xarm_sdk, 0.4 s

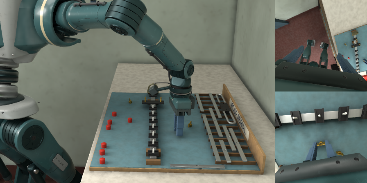R 195 -559 32, -1 0 -100, 75 66 0, 27. L 352 -10 337, 0 0 -100, 0 -100 0, 110. Base. Camera -775 -1076 564, 77 54 -34, 57 -82 0
right.set_servo_cartesian([194.6, -559.5, 32.5, -179.8, -0.4, 131.6])
right.set_gripper_position(208)
left.set_servo_cartesian([352.2, -9.9, 336.5, 180.0, 0.0, 0.0])
left.set_gripper_position(850)
base.move(0.0, 0.0, 0.0)

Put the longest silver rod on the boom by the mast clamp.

right.set_servo_cartesian([189.4, -561.8, 42.6, -179.8, -0.4, 110.1])
right.set_gripper_position(0)
left.set_servo_cartesian([352.1, -9.9, 336.6, 180.0, 0.0, 0.0])
